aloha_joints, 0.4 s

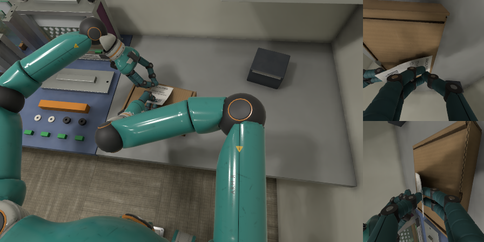R joints 128 27 -87 112 -130 101 116, 516 66 898, 78 -6 -62, -62 3 -78, 0, tips 0 -10 145, 12 3 146, -12 4 145. L joints 106 61 -62 81 -64 75 38, 594 86 899, -4 -57 -82, 100 -8 1, 0, tips 0 4 145, 12 -4 146, -12 -4 146. Torso joints 353. Base. Camera 207 -162 1505, 39 17 -90, 24 -97 -8
[1.844, 1.056, -1.074, 1.411, -1.123, 1.305, 0.656, 0.00, 0.000, 0.004, 0.145, 0.012, -0.004, 0.146, -0.012, -0.004, 0.146, 2.238, 0.478, -1.513, 1.961, -2.273, 1.766, 2.026, 0.00, 0.000, -0.010, 0.145, 0.012, 0.003, 0.146, -0.012, 0.004, 0.145, 0.353, 0.000, 0.000, 0.000]

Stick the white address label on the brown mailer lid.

[1.841, 0.999, -1.099, 1.434, -1.164, 1.246, 0.713, 0.00, 0.000, 0.003, 0.144, 0.012, -0.002, 0.146, -0.012, -0.002, 0.146, 2.275, 0.462, -1.582, 1.972, -2.252, 1.728, 2.093, 0.00, 0.000, -0.002, 0.142, 0.012, -0.004, 0.143, -0.012, -0.003, 0.142, 0.353, 0.000, 0.000, 0.000]
